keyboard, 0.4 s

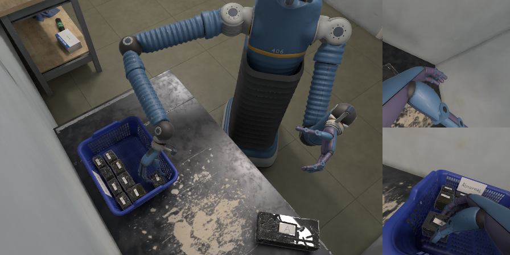R -155 1364 581, 19 90 -40, -91 1 -42, 53, tips 15 6 144, 23 72 142, 6 75 142, -10 76 138. L 391 954 514, -96 -16 -24, -18 -36 92, 116, tips 15 27 139, 23 -111 142, 6 -111 142, -11 -112 137. Camera 1426, 0 85 53, 100 0 0

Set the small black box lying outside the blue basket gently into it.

R> f18 x15 thumb 1 -10 -1 index 1 6 1 middle 0 4 1 ring 0 1 1
